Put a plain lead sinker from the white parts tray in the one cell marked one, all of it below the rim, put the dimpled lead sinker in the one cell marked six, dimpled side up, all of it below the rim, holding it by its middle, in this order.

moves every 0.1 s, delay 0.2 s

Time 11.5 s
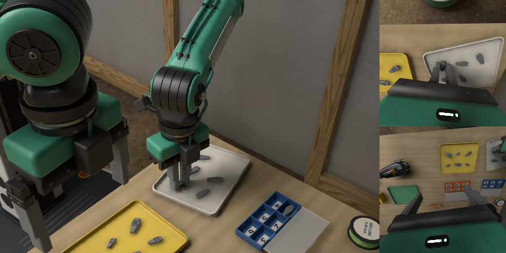C538 R469593328499600500557500582110e377551328 L494649395500600500578500562015e521571481

hold
L500493501
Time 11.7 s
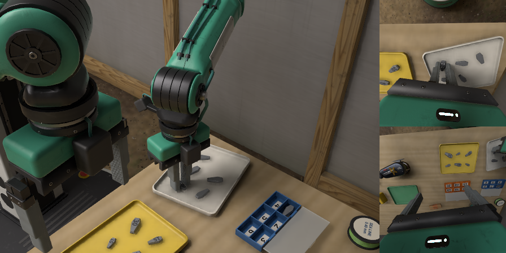C538 R469593328499600500557500582110e377551328 L495649395500600500578500562015e521571481

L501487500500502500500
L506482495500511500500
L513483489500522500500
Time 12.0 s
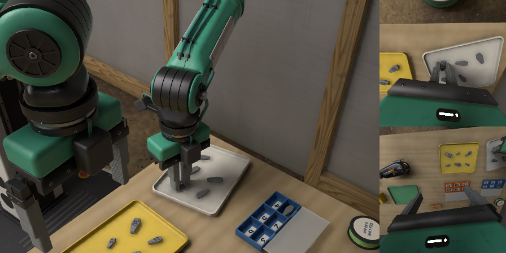C538 R469593328499600500557500582110e377551328 L495647394500600500579500561015e521570481

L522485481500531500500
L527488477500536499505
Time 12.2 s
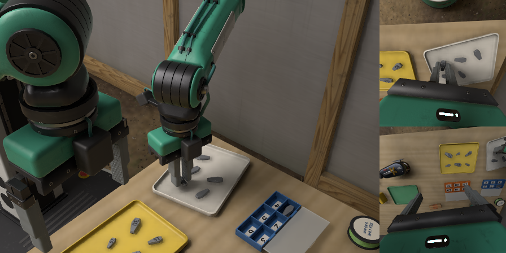C538 R469593328499600500557500582110e377551328 L497644393500600500585500553016e521569480

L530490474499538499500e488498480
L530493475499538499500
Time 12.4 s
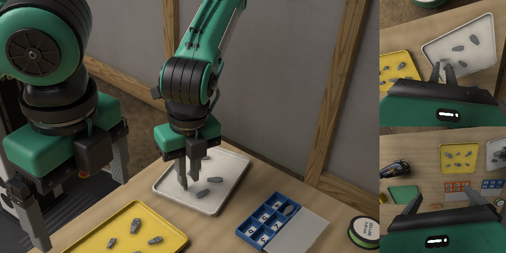C538 R469593328499600500557500582110e377551328 L502641388500600500595500532012e519569477

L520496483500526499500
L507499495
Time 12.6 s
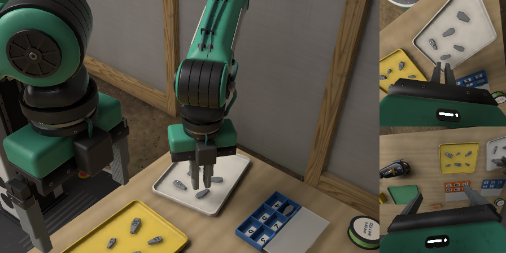C538 R469593328499600500557500582110e377550328 L508639383500600500600500504011e517568473

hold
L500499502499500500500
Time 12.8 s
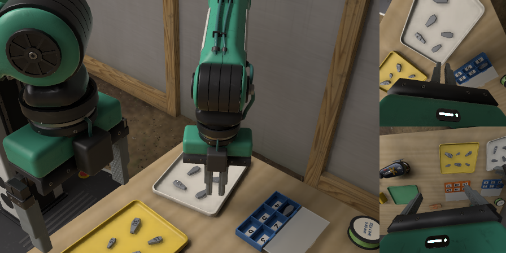C538 R469593328499600500557500582110e377550328 L512639380500600500599500488011e516569472

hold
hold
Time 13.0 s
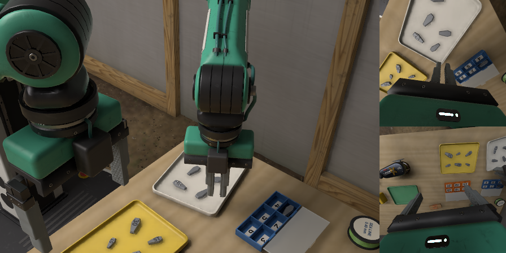C538 R469593328499600500557500582110e377550328 L512639380500600500599500488011e516569472

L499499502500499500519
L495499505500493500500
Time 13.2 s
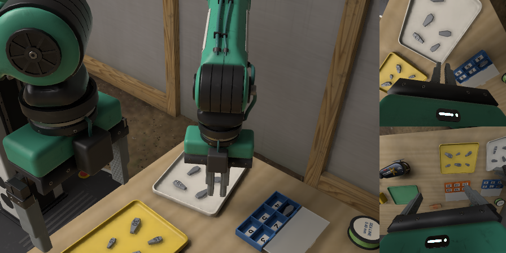C538 R469593328499600500557500582110e377550328 L512639380500600500599500488011e516569472

L490499509500486500500
L485500514500477500500
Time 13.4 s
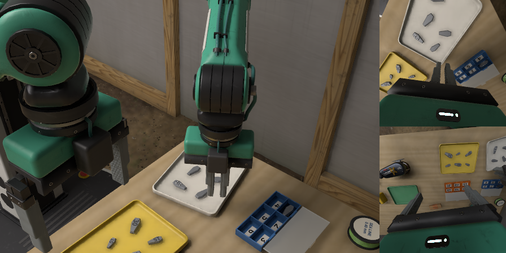C538 R469593328499600500557500582110e377550328 L512639380500600500599500490024e516569472

L481500518499470500500
L478501520499467500500e508498513
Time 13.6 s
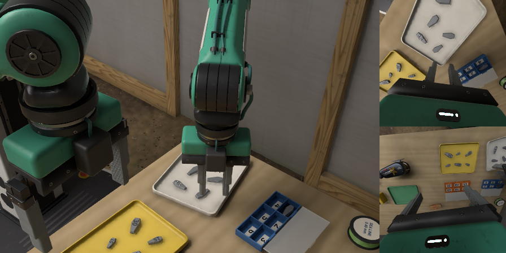C538 R469593328499600500557500582110e377550328 L508639383500600500600500507030e517569474

L478500520500467501500e506497510
L479500519500468501500e505498508
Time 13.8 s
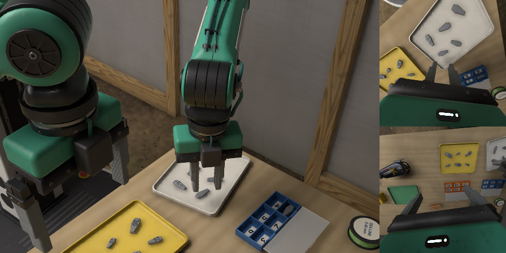C538 R469593328499600500557500582110e377551328 L505640386500600499597500525030e519568478

L481501517500471501500e504500507
L484502514500477500500
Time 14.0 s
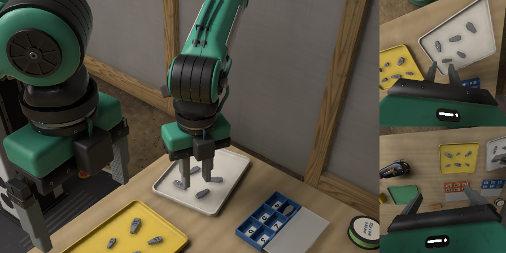C538 R469593328500600500557500582110e377550328 L500640389500600500588500547030e521567480

L489500510500482500500
L494501507500490501500
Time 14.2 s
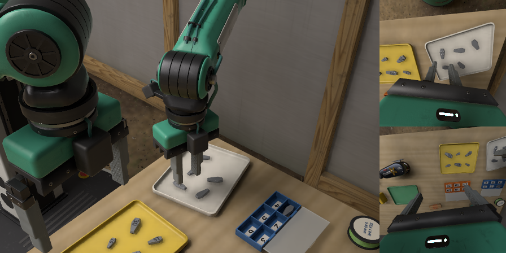C538 R469593328499600500557500582110e377550328 L497640393500600500577500564030e521567481

hold
L499499501
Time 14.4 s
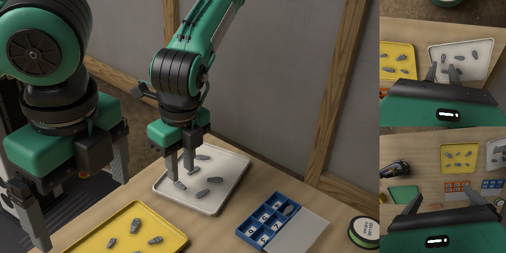C538 R469593328499600500557500582110e377550328 L495641394500600500569500572030e522567482

hold
hold
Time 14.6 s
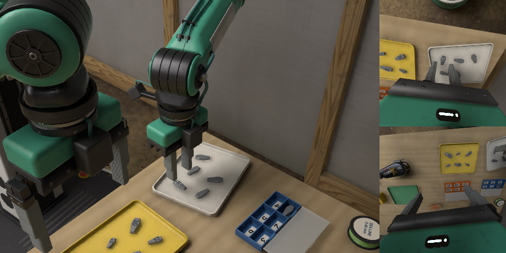C538 R469593328499600500557500582110e377550328 L495641394500600500568501573030e522568482

hold
L500507501
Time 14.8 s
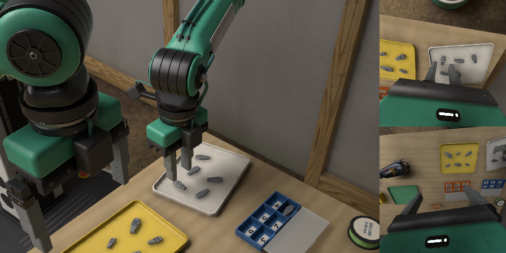C538 R469593328499600500557500582110e377550328 L494641394500600500568501573030e522568482

L501516501
L501519501500501499500
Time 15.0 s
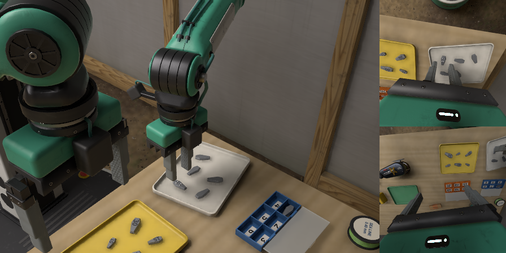C538 R469593328499600500557500582110e377550328 L494641394500600500568501573030e522568482

L500515501
L499510501
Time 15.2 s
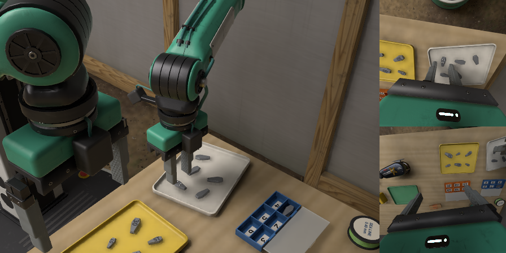C538 R469593328499600500557500582110e377550328 L495645394500600500568501573030e521571481

L500505502
L500501501500500500500
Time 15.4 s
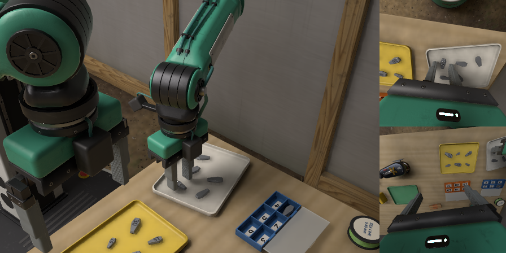C538 R469593328499600500557500582110e377550328 L494648394500600500569500572030e521572481

L500500501
hold
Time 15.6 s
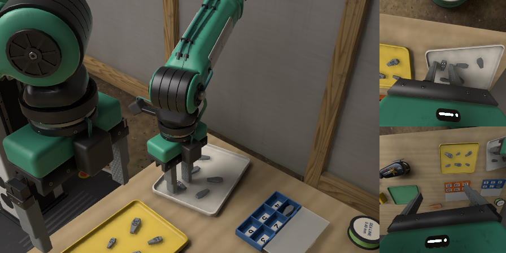C538 R469593328499600500557500582110e377550328 L495649394500600500569500572030e521573481

L500499502500500500481
hold
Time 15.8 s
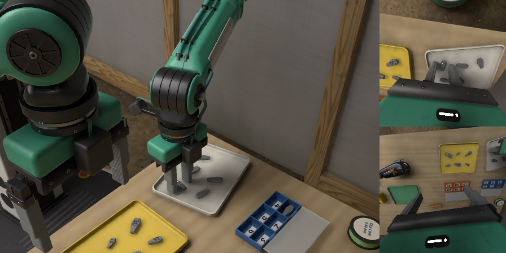C538 R469593328499600500557500582110e377550328 L494649394500600500569500572030e521573481

hold
hold
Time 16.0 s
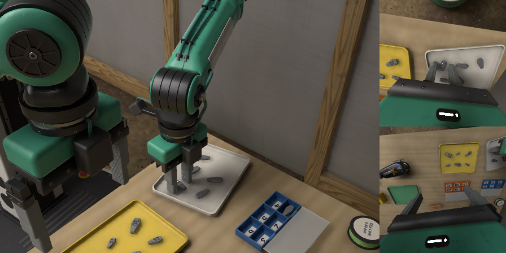C538 R469593328499600500557500582110e377550328 L494649394500600500569500572015e521573481

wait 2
L500492501
L501486500500502500500
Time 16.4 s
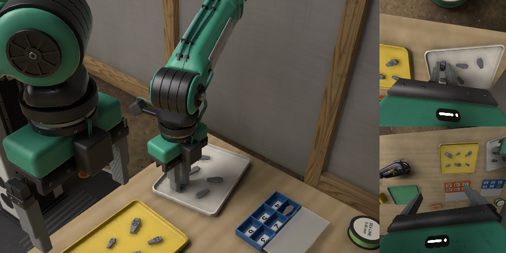C538 R469593328499600500557500582110e377550328 L494649394500600500569500572015e521573481

L506483496500510500500e499489496
L511485491500520500500
